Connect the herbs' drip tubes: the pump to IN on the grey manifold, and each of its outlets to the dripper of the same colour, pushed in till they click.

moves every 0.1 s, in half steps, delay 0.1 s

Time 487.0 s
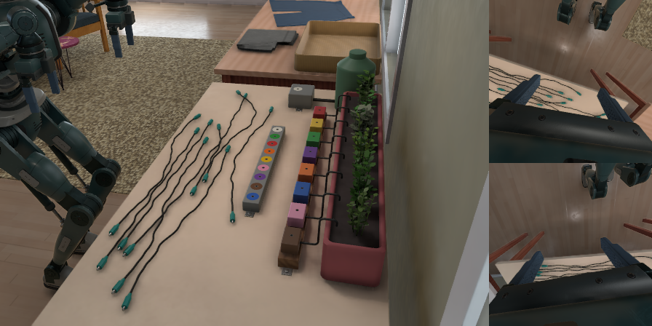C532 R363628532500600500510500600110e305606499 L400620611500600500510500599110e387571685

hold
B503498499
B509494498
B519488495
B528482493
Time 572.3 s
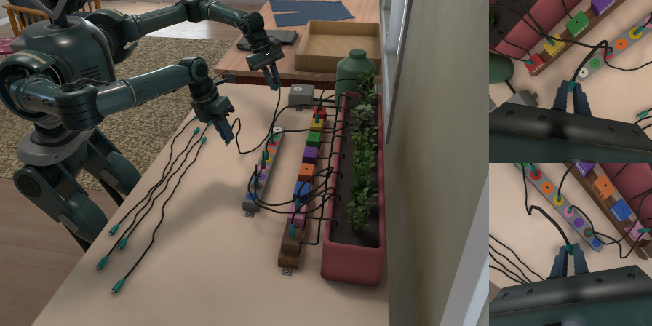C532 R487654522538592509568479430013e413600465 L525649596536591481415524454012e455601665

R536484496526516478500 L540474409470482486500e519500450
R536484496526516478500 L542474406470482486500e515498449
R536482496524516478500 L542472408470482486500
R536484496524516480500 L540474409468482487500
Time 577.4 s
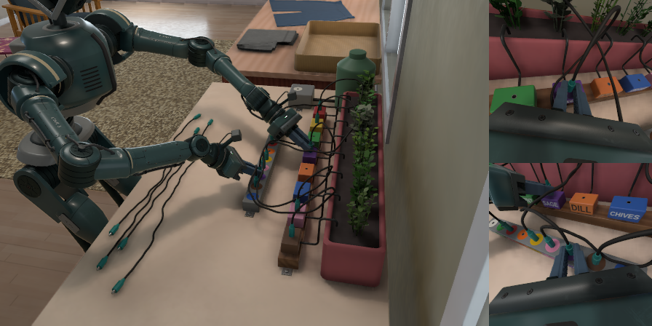C532 R507683521578556528535499406012e406634462 L546675541570553453444500417012e462627624

R502500500500500500500 L502496500500500500500
hold
hold
R500510498500500502500e504494501
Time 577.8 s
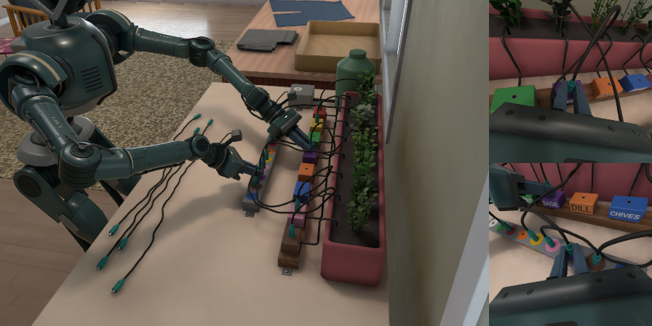C532 R507683521577557529535500406012e406634462 L546675541570553453444500417012e462627624

R497518497499500504500
R495530495497500507500
R494542493496500509500
R495548495496502511500
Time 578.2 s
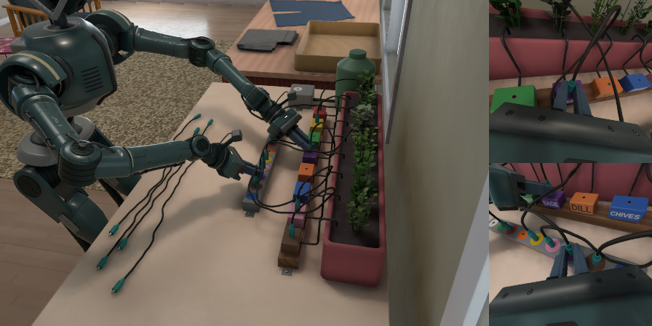C532 R507683521577557529536500407012e406632462 L546675541570553453444500417012e462627624

R495552497
R496554499497502513500
R498552500
R499550502
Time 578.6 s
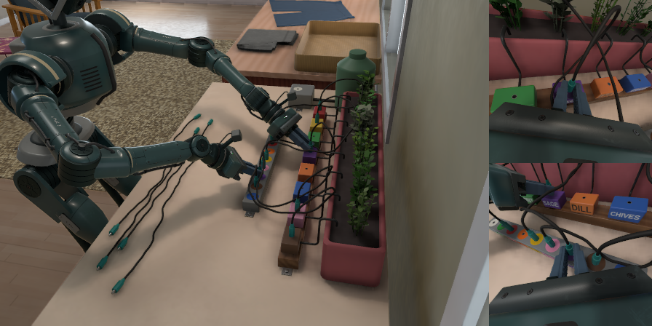C532 R507683521577556529536499407012e407633462 L546675541571553453445500417012e461627624

R498544500496502511500
R500528500499502506500
R500514500500500502500
R502506500500500500500
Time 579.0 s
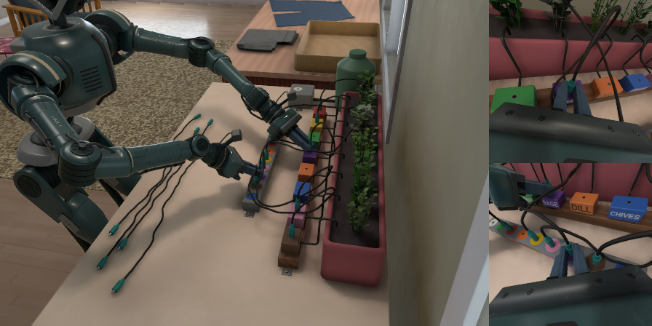C532 R507683521577557529535499406012e406633462 L546675541570553453445500417012e462627624

R502502500
R502500500
hold
hold
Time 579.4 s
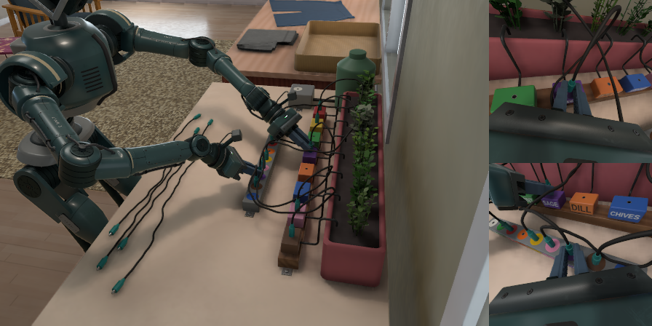C532 R507683521577557529535500406012e406633462 L546675541570554453444500417012e462627624

R502500500502500500510 L500498500500500498510
hold
hold
L500506500
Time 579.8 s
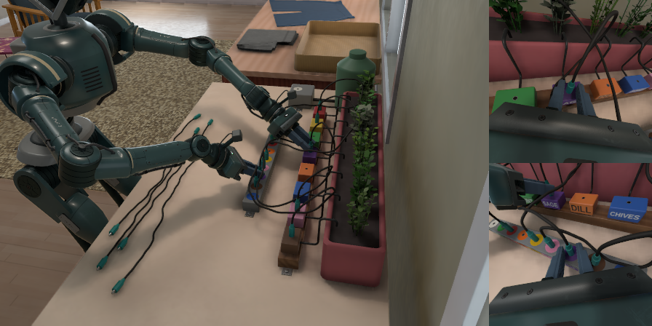C532 R507683521577556529535500406022e406633462 L546674541571553453444500417022e462626624

R494496499 L495498503
R483486496 L484488510
R471472488498500500500e481478480 L473474518
R458458485497498503500e473464471 L461462525504502501500
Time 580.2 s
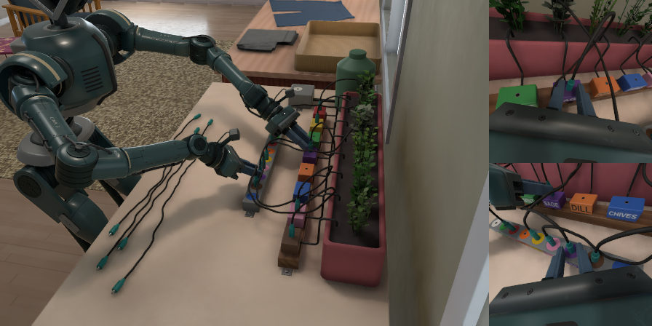C532 R505680520577557529535500406022e405633461 L544672543571553453444500417022e462626627

R446450482492496508500e468448466 L452454532512506506500
R437444478485492516500 L446448535519510510500
R433438475480490521500 L445444535524514513500
R430438473479488525500 L441446536528516514500
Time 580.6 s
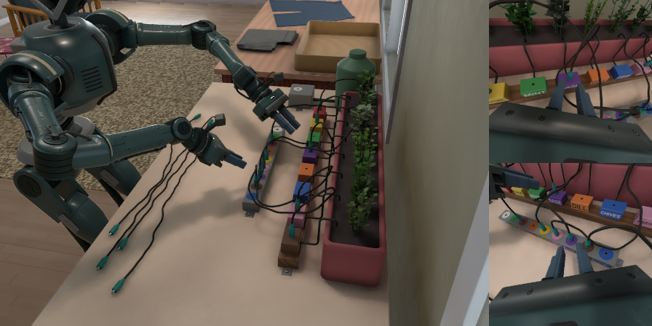C532 R493669516571565527539495408022e398622454 L533661550566560455440506420022e463617639

R431450467478486528506 L441454536530518514500e491430533
R434464454478486528500 L442464534532518513500
R437482441477486526500 L444482531532518515506
R443498429477486526500 L445502527530518516500
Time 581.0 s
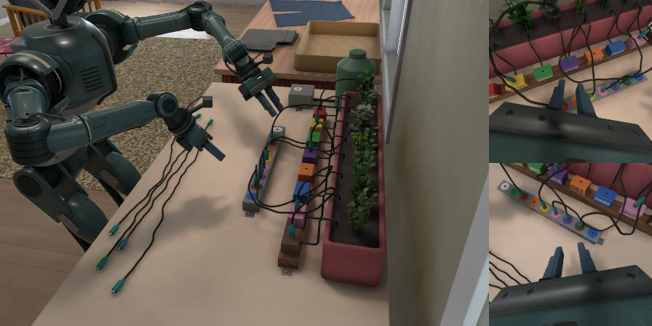C532 R479659507555581521549489413028e391610450 L521652557554575462429517431022e461603646

R446510424478486528500 L446514525530518516500
R447514420478486528500 L446518525530518516500
R446514418477486526500 L446518523530518514500
R448512418477486526500e474490494 L446518523530518514500
